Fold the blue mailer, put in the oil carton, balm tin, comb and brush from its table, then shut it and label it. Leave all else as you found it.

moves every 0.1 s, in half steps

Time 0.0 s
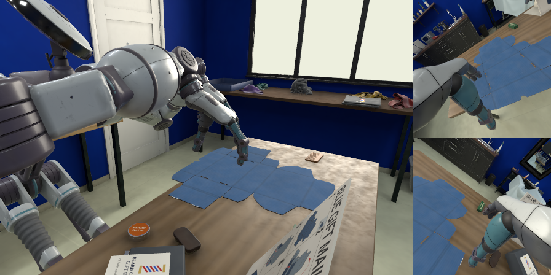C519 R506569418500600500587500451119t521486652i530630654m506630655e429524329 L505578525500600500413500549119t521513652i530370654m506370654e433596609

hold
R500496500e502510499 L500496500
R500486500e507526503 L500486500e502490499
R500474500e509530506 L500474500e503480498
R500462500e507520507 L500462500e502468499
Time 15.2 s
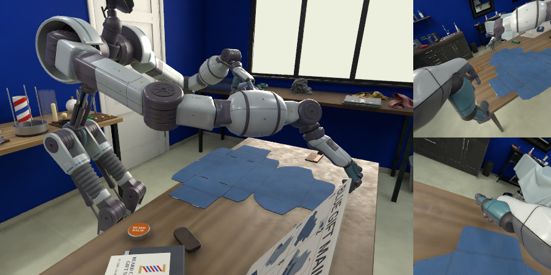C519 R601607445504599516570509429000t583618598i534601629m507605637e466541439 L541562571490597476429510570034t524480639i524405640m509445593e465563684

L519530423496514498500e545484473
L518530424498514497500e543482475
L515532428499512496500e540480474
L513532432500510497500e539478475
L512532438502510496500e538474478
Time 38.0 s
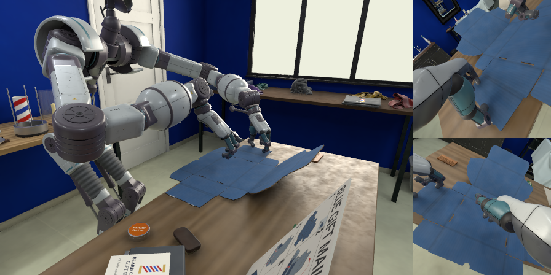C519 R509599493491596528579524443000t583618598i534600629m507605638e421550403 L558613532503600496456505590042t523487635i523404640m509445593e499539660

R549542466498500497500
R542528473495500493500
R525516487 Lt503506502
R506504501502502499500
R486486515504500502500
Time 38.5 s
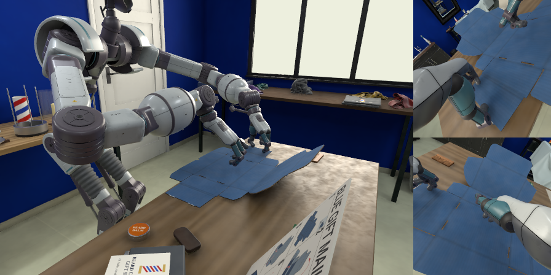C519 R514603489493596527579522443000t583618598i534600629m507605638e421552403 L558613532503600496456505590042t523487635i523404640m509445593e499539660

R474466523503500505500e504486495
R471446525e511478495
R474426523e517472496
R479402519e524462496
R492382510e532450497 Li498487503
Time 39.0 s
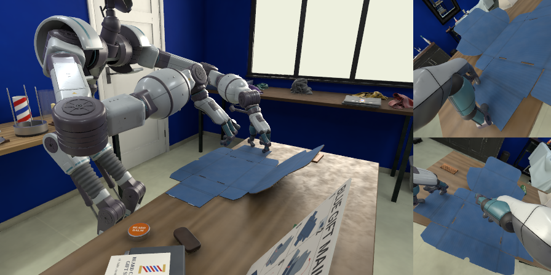C519 R506582495492596528579523443000t583618598i534600629m507605638e423546402 L558613532503600496456505590042t523487635i523404640m509445593e499539660

R515374494e537440496
R545380471498498501500e535438497
R582398443493498493500e527442496
R605426426488500486500e517454496
R608464424487500482500e508472497
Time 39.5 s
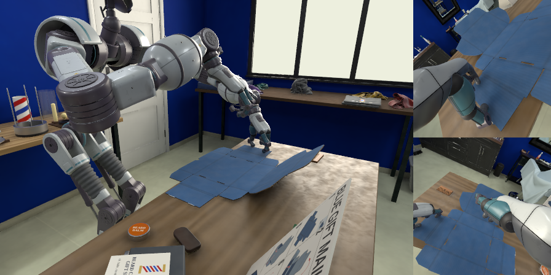C519 R523555483499598522580514442000t583618598i534600629m507605638e431531401 L558613532503600496456505590042t523487635i523404640m509445593e499539660

R598488431489500484500e503486498
R587496436492500489500e503492500 Li497487503
R579482445494502492500e510486503
R564456455e515476504
R544434472498500497500e517468503
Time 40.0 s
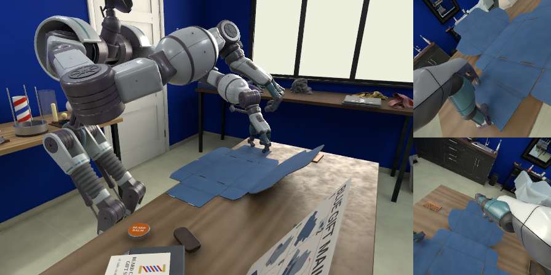C519 R542546469506598517581505441000t583618598i534600629m507605638e434526401 L558613532503600496456505590042t523487635i523404640m509445593e499539660

R515420494e517462503
R494436509500500500500e511468502
R496468508 Li498488504
R506496501
hold
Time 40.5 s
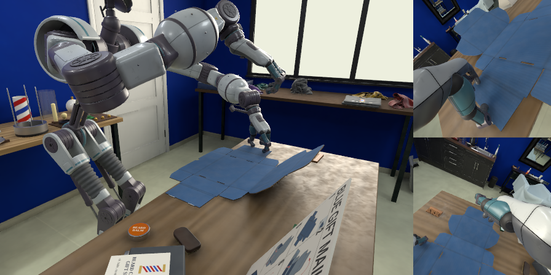C519 R541534470507598516581504441000t583618598i534600629m507605638e436520402 L558613532503600496456505590042t523487635i523404640m509445593e499539660

hold
hold
Li497488504
R509502499
hold
hold
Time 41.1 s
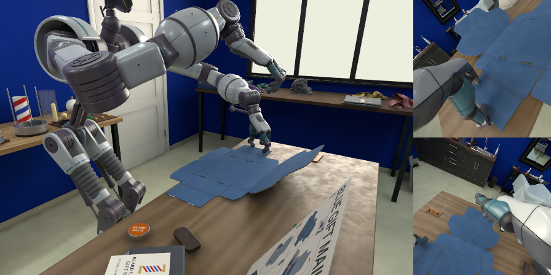C519 R541534470507598516581504441000t583618598i534600629m507605638e436519402 L558613532503600496456505590042t523487635i523404640m509445593e499539660

hold
Rt501499501i499501502
Rt511484510i499505510m500502502
Rt513448534i498517521m500509508
Rt488412551i497524522m499516513
Rt439390545i498524512m499522514
Rt432416525i498510503m499515509
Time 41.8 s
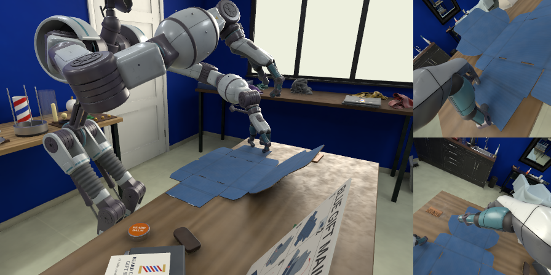C519 R541534470507598516581504441067t578537649i531627654m506621651e436519402 L558613532503600496456505590042t523487635i523404640m509445593e499539660

Rt447450504i499503500
Rt481479496m500502501
Rt490492497
R511508485498496501500m500501500 L501540504
R525516446497480502500 L500514503
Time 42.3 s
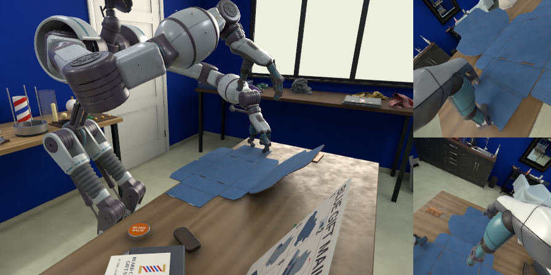C519 R541534469507599516582504442119t524487652i530629654m506630655e436520402 L558613532503600496456505590042t523487635i523404640m509445593e499539660

R536526409496464505500 L494488499504500502500
R537532393495458506500t499500500 L484474484503506500500t501505501i498491502
R534532395493458505500e463500479 L463464468503512498500t498494502i500503499
R531532402495458503500e472500485 L432466448504518495500t498491502i502510497e515488480
R533536408495458503500 L411474433504522495500i502510497e518494470
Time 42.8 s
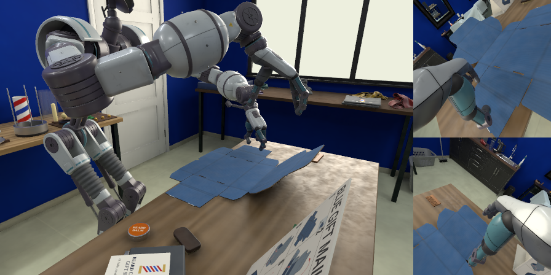C519 R550542443495599511597507476119t522486652i530629654m506630655e427520396 L550606526504600498464503593046t524488639i522397643m509445593e501537659

R537544410495460503500 L402482422502522496500t499492500i501507498e520504459
R540552411498460504500 L401490418502522496500e521510453
R543562416506464505500 L406496419501522494500e521514446
R545572422513466508500 L412504423503522493500
R539580434514468510500 L414512423503522493500
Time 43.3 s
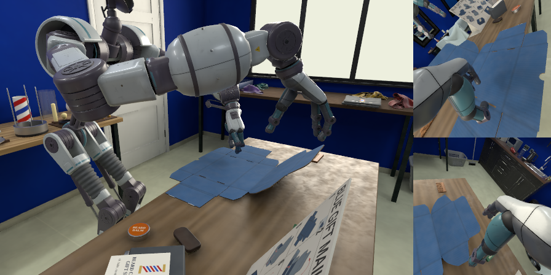C519 R560556420485598511598513512119t522486652i530629654m506630655e433524400 L524602505510599499484503599035t523480639i523404641m509445593e506539646

R530588449514472510500 L416518422501522494500
R518600473511482509500 L416520422500522493500e515524428
R506594491509490509500 L427526431500520493500
R499554498503496505500 L458532461
R497514500 L488536489500504500500
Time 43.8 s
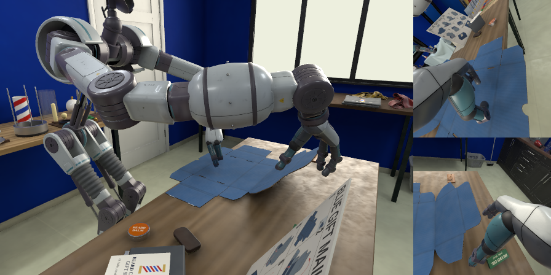C519 R564578414475595518594519530119t522486652i530629654m506630655e444531410 L506609487516599498501502600035t523480639i523404641m509445593e510546629

L501538504
L501534504
L500526503
Lt501500501i500501500
hold
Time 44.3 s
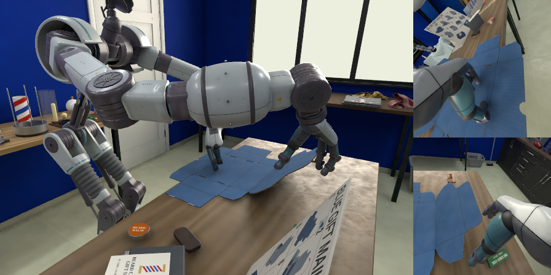C519 R564577414475595518594519529119t522486652i530629654m506630655e443531409 L506612487516599497502503600034t523479638i523403640m509445593e509548629

R503504498 Li500502500
hold
Lt501501502
R500502497
R499500498 Li500503501
R499500498
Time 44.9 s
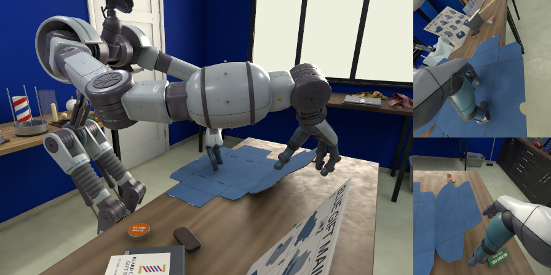C519 R563577414475595518594519529119t522486652i530629654m506630655e443531409 L506612487516599497502502600035t523479638i523403640m509445593e509548628

hold
hold
hold
Lt502500502
Li500503501
hold
L500526503t502500503
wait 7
Lt503499502i501503500
hold
hold
hold
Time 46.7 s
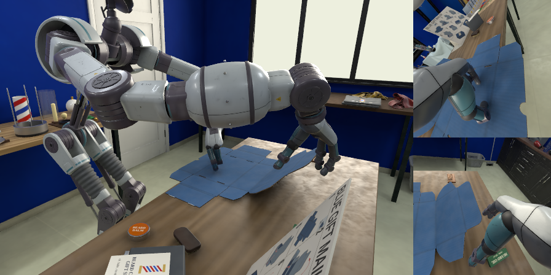C519 R563577414475595518594519529119t522486652i530629654m506630655e443531409 L506612487516599498502502600034t523479639i523405640m509445593e509548628

Li500502500
hold
hold
hold
hold
hold
hold
hold
Li500501500
Lt503499502
hold
hold
Lt503499501
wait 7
Li500502501
hold
hold
hold
hold
Lt503498501
hold
R500508500
R495518506
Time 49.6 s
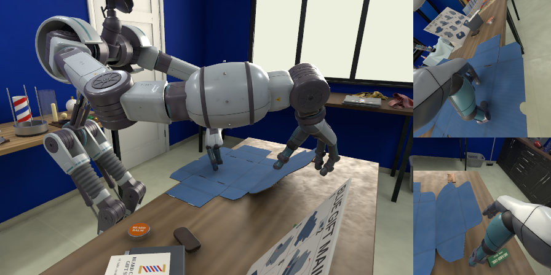C519 R563578414475595518594519529119t522486652i530629654m506630655e442531409 L506612487516599497502503600034t523479638i523404640m509445593e509548629

R488524514
R479518519 Lt502497501
R475504520503498500500e469504480 Li500501501
R476484514503494500500
R479464512503492498500
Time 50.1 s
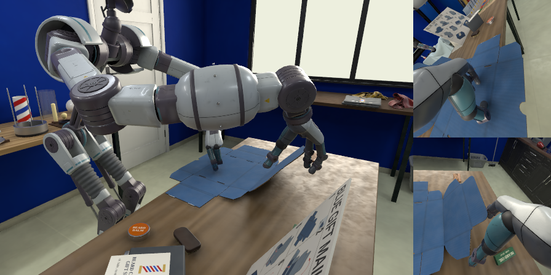C519 R556577419475595517593518532119t522486652i530629654m506630655e436533405 L506612487516599497502503600034t523479638i523404640m509445593e509548629

R473454514503488498500
R467452516506482498500 Lt501497501
R464452518508476497500
R464456518509470496500
R464462518512464496500
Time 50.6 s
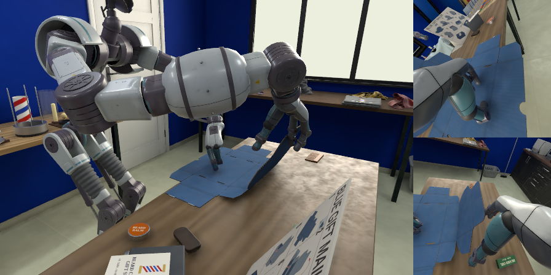C519 R547564424476595517585512552119t522486652i529629654m506630655e430531400 L506612487516599497502503600034t523479638i523404640m509445593e509548629

R465472517515460497500
R470484516516460498500e508498504
R476506514514464500500 Li500501502
R487550509512474504500 Lt500497501
R496596505512484506500i501502499
